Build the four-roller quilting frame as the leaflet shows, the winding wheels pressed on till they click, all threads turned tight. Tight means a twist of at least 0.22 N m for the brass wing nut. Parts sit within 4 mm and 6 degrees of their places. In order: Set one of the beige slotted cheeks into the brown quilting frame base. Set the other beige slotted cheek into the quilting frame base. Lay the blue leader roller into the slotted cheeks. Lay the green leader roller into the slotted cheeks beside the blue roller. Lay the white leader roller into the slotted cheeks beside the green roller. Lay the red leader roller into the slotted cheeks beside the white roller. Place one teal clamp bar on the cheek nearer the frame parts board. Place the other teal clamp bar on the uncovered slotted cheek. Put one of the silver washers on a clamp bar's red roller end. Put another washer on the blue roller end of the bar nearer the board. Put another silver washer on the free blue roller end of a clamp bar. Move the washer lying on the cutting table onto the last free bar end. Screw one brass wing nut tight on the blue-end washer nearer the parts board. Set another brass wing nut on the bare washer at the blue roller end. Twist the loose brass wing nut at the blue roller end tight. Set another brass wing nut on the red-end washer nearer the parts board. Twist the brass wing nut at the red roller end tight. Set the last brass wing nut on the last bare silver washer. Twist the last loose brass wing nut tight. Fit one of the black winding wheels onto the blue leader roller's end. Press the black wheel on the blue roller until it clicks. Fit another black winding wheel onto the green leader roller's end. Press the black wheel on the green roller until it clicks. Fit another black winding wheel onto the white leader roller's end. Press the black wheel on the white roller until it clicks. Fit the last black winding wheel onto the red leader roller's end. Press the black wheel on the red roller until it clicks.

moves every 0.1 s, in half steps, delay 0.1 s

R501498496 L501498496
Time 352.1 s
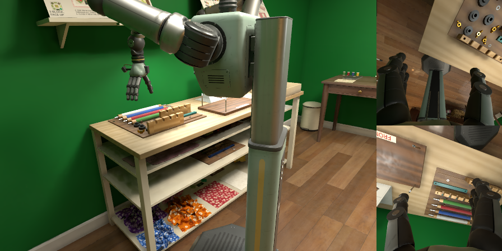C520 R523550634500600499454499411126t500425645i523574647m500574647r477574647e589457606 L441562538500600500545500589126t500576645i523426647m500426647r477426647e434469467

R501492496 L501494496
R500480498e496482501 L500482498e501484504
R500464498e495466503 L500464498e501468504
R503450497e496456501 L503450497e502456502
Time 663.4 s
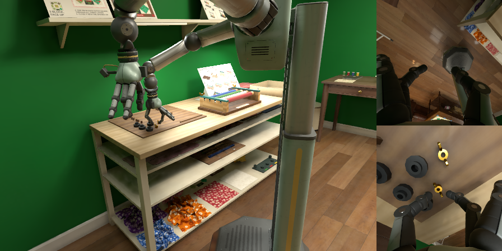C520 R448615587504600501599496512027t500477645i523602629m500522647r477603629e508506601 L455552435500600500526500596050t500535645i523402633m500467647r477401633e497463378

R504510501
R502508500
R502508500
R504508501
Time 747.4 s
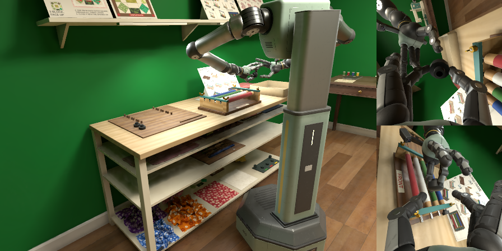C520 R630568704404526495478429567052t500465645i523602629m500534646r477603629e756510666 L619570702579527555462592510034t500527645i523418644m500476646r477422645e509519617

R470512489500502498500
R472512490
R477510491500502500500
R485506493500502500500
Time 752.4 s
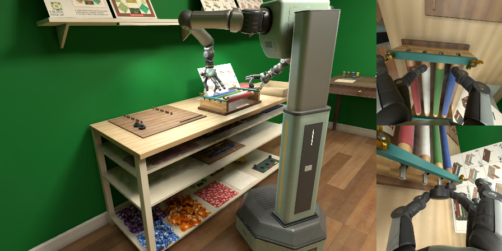C520 R625599735414551491452429553035t500473644i523578645m500525646r477578645e727518686 L536587667503600498433504574050t500535645i523398629m500467647r477398629e501478614

hold
hold
hold
hold
hold
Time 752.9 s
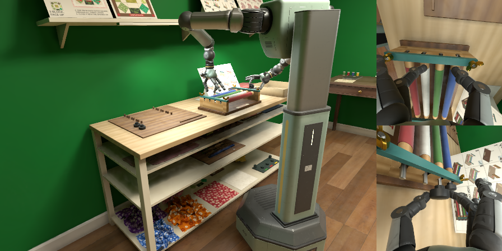C520 R625599735414551491452429553035t500473644i523578645m500525646r477578645e727518686 L536588667503600498433503574050t500535645i523398629m500467647r477398629e501479614

R502496498
L502498498
hold
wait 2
R498502502
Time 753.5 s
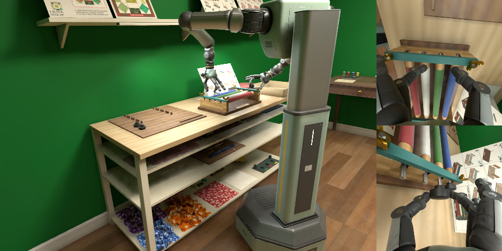C520 R626599735414551491452430553035t500473644i523578645m500525646r477578645e727518686 L536588667503600498433503574050t500535645i523398629m500467647r477398629e501479614

R493508505500498498500
R486516509502496498500
R481522514502494498500
R478526516500494498500
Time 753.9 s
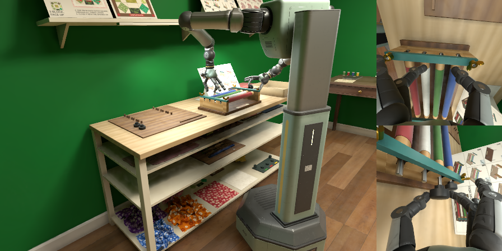C520 R624602737415552489451429551035t500473644i523578645m500525646r477578645e723519688 L536588667503600498433503574050t500535645i523398629m500467647r477398629e501479614

R478524516503494497500
R479522510
R483514504502496498500
R490508498
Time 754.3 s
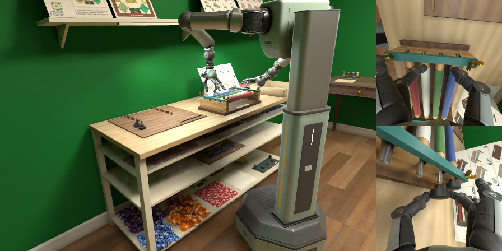C520 R619607741416553487448430548035t500473644i523578645m500525646r477578645e712522690 L536588667503600498433503574050t500535645i523398629m500467647r477398629e501479614

R495502497
hold
hold
hold
R499498496
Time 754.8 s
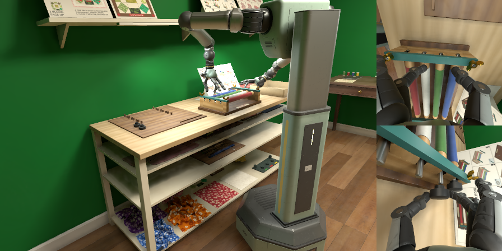C520 R618608741417553486447430547035t500473644i523578645m500525646r477578645e709522691 L536588667503600498433503574050t500535645i523398629m500467647r477398629e501479614

R495498493
R494498490
R494498490
R494498490
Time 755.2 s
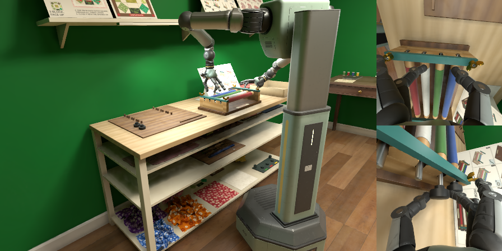C520 R616608740417553486447430547035t500473644i523578645m500525646r477578645e709523691 L536588667503600498433503574050t500535645i523398629m500467647r477398629e501479614

R492498490
R500498498
hold
hold
